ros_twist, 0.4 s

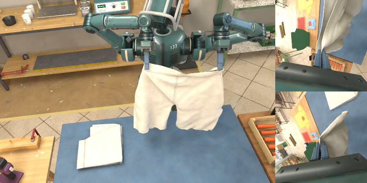R 399 -81 583, 58 0 -82, -82 0 -58, 4. L 399 254 582, 57 0 -82, -82 1 -57, 3. Base. Camera 1243 -32 1289, -69 -9 -72, -6 100 -6

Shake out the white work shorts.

right_twist: {linear: {x: -0.008, y: -0.020, z: -0.002}, angular: {x: 0.02, y: -0.01, z: -0.08}}
right_gripper: {position: 0.006}
left_twist: {linear: {x: 0.023, y: -0.019, z: -0.001}, angular: {x: 0.01, y: -0.03, z: -0.04}}
left_gripper: {position: 0.004}
cmd_vel: {linear: {x: 0.000, y: 0.000}, angular: {z: 0.000}}
